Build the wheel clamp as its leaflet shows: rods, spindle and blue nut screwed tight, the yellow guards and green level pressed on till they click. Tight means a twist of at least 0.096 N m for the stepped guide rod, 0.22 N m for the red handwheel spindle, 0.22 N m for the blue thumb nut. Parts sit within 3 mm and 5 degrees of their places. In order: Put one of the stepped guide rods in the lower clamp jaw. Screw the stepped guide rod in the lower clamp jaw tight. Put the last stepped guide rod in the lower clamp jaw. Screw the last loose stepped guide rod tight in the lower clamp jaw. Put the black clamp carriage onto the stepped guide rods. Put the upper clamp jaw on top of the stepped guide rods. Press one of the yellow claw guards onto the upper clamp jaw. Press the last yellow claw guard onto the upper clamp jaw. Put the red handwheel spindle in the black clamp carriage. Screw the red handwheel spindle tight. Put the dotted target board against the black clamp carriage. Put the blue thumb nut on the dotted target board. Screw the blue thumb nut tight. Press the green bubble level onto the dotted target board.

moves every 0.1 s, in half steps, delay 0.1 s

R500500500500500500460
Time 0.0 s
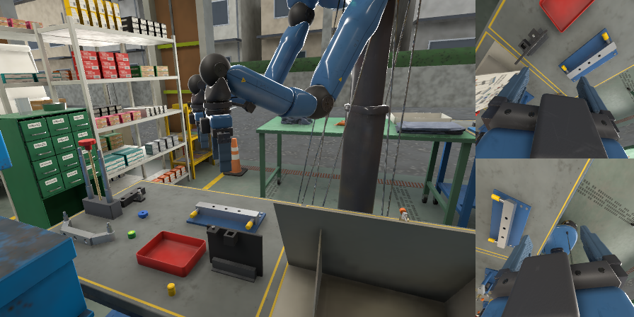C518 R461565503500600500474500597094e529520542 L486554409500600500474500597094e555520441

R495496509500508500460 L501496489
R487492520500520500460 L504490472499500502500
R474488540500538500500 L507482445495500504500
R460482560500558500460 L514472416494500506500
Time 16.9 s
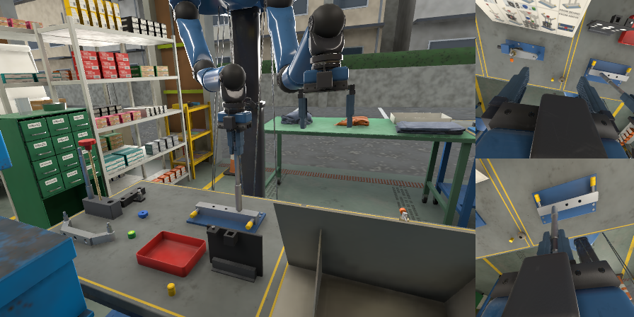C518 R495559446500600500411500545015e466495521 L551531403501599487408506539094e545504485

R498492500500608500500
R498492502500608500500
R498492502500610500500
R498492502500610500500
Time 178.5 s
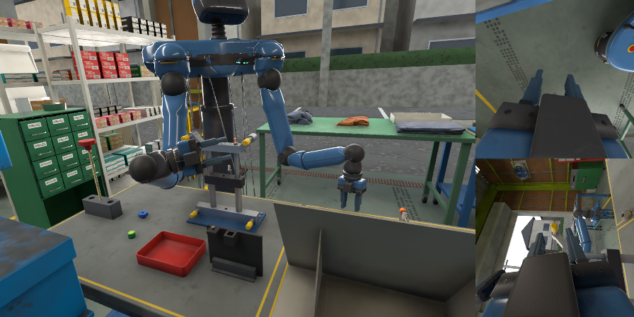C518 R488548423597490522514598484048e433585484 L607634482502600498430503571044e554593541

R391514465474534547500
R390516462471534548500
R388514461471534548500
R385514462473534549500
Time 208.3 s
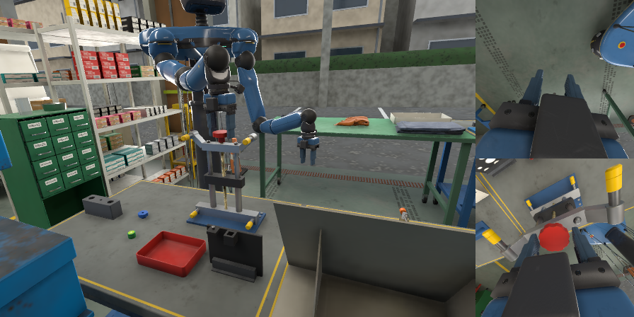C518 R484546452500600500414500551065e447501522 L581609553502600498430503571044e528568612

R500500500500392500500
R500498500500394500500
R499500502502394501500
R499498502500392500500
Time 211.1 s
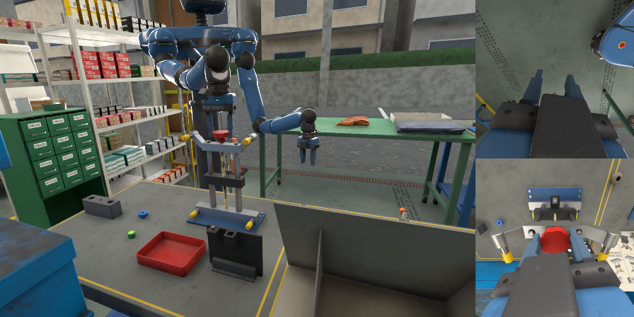C518 R484546452499600501598501479053e448500522 L581609553502600498430503571044e528568612

R501498503500608500500
R501498503500608500500
R500498504500606500500
R498498503500608500500
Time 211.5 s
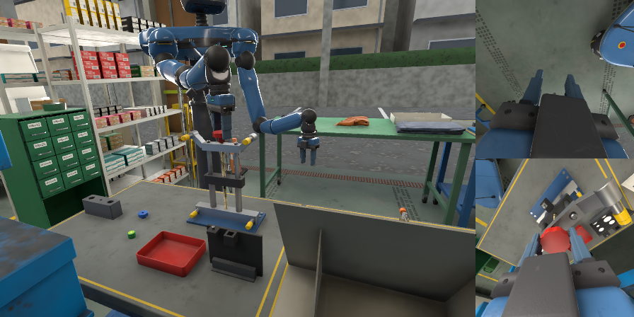C518 R485546452500600501543501410053e448499521 L582609553502600498430503571044e528568612

R497498505500608500500
R499498506499608502500
R498500508499608502500
R498500508499608502500
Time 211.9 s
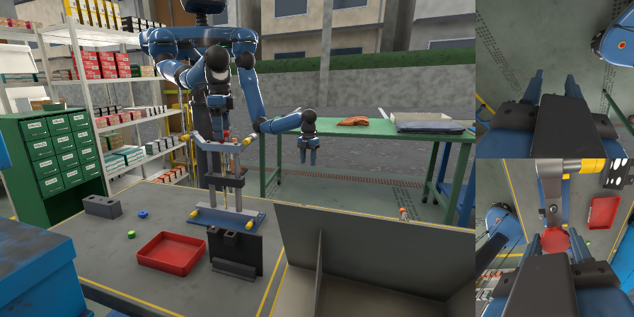C518 R485546451500600501464501407053e448499521 L582609553502600498430503571044e528568612

R497498510499606502500
R498498511501608503500
R500498512502608501500
R499498513502608501500
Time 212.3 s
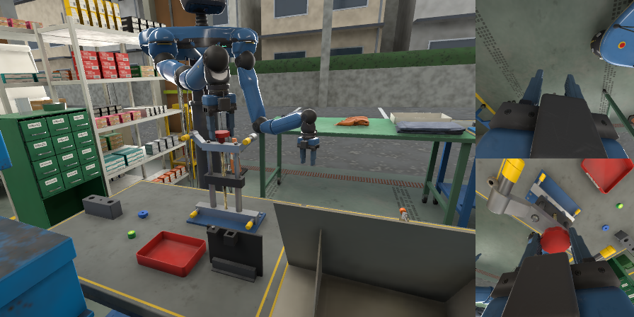C518 R484546451500600500412500453053e447499521 L581609553502600498430503571044e528568612

R501498514502606501500
R502498513502606501500
R503498514502606501500
R503500514502608501500
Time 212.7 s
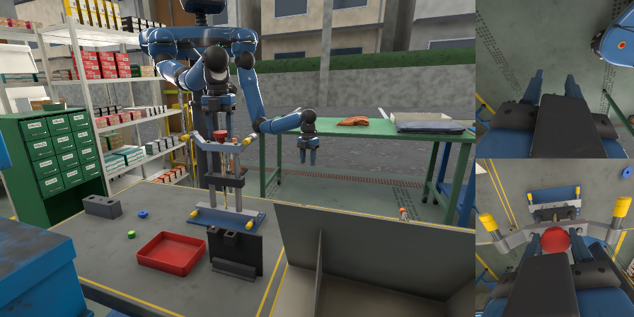C518 R484546450500600499409500541053e447500521 L581609553502600498430503571044e528568612

R504500512503608499500
R506500513503606499500
R507500511503606499500
R507500511503606499500
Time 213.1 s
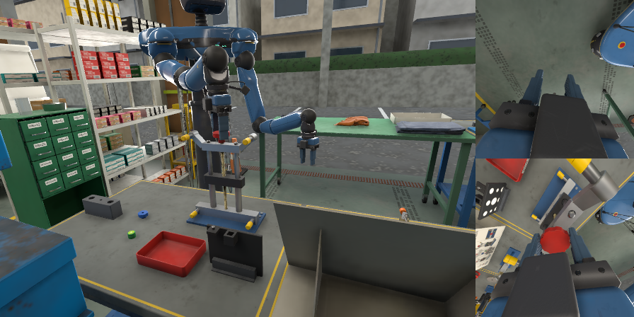C518 R483546451499600499468500595053e447500522 L581608553502600498430503571044e528568612

R508500510501606498500
R509500508501606498500
R509498508501580498500
R509498505501536498500
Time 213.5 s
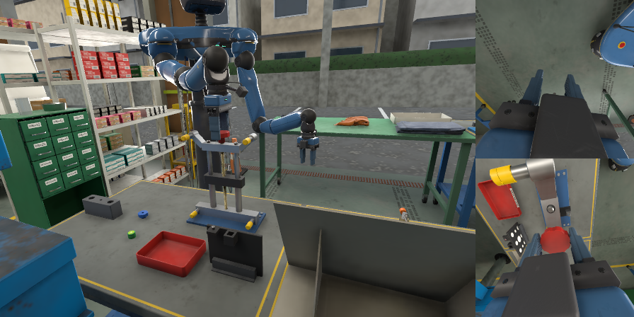C518 R483546451499600500537500593053e447500522 L581608553502600498430503571044e528568612

hold
hold
R502498501500500500500
hold
hold
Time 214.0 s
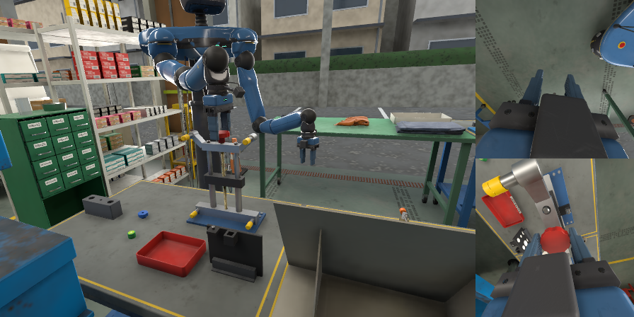C518 R483546452499600500552500586053e447500522 L581608553502600498430503571044e528568612

R503498502
R500500500500500500500
hold
hold
hold
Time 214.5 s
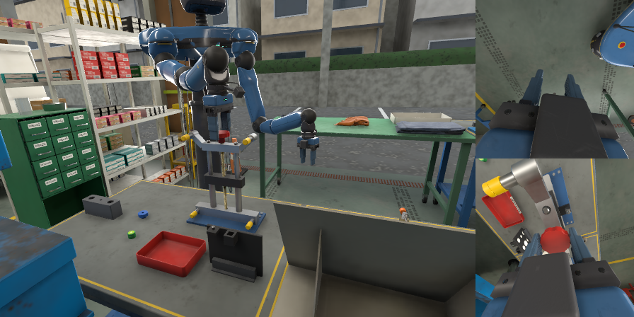C518 R483546452499600500552500585053e447500521 L581608553502600498430503571044e528568612

R500500500500500500514
R500500500500500500511
hold
hold
